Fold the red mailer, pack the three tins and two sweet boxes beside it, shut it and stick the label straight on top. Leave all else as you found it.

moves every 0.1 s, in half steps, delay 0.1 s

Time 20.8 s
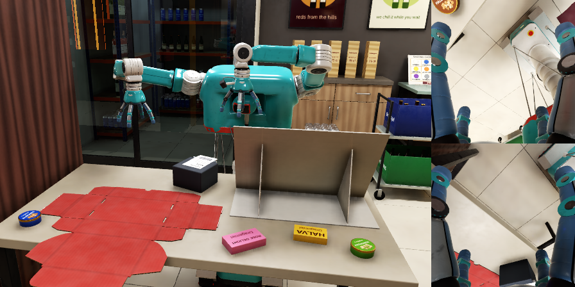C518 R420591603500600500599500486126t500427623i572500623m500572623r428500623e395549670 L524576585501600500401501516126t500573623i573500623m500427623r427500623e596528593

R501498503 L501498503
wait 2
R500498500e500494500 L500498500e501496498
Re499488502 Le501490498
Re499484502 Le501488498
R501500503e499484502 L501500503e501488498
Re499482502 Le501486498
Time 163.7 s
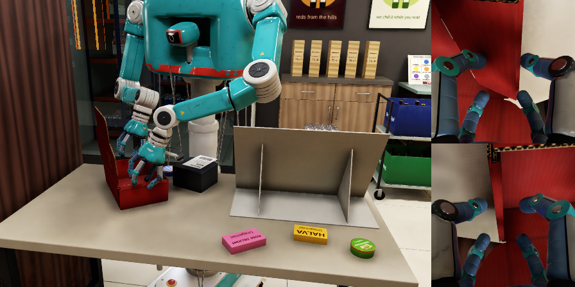C518 R426607551476594475466468412050t500468623i532500623m500532623r469500623e407565631 L445610501466594501586532459053t500533623i532500623m500467623r467500623e530531499

R521488492469494455500 L503484521555510487500t500499500
R517492492465494455500 L503490521556508490500
R515494491469494459500 L502494520549506490500r501500500
R510500492477496472500 L502498515535504493500
R507504497486498482500 L501502510521504497500
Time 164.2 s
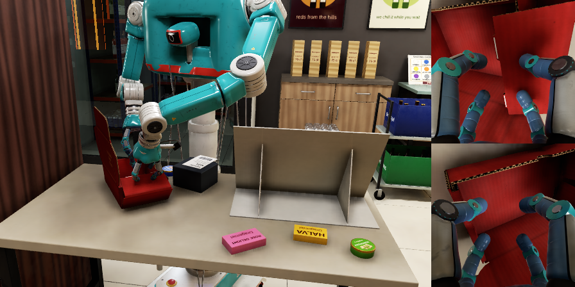C518 R432604548515586451456462419050t500468623i532500623m500532623r468500623e404564645 L446607507479586546587538468050t500532623i532500624m500468623r468500623e521532502

R503502499 L503502507510502499500
R502500501
hold
hold
hold
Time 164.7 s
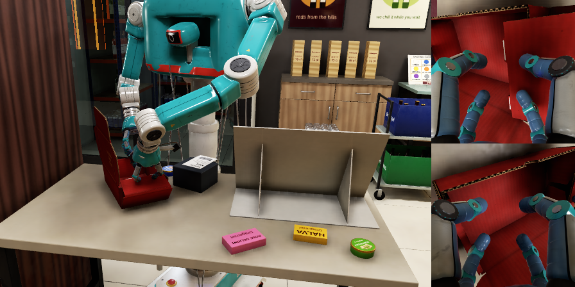C518 R432605548520583448454461420050t500468623i532500623m500532623r468500623e403564646 L447607508480583552587539470050t500532623i532500624m500468623r468500623e519533504

hold
hold
L502500501
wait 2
R497498501500498500500 L502496501t500501500i501500499m500499500r499500500
R477496500500488500500e459486494 L503492495t500509500i509500499m500491500r490500500
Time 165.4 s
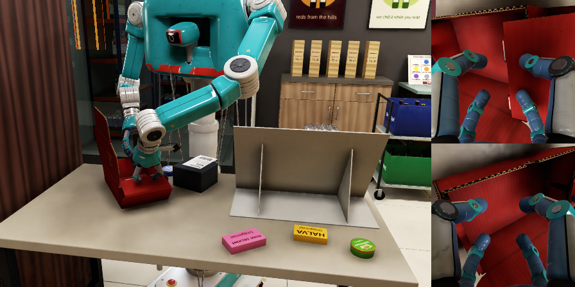C518 R432605548520583448454461420050t500468623i532500623m500532623r468500623e403564646 L447607508480583552587539470050t500532623i532500624m500468623r468500623e519533504

R455496496500480500500 L504488486502498501500t500517500i518500500m500482500r482500500
R457500494498482499500 L503488480502496501500t500519500i520500500m500480500r480500500
R472506496498488499500 L504488482500496500500r486500500
R487510502500494500500 L507488481500496500500
R497512501 L505488480502494501500
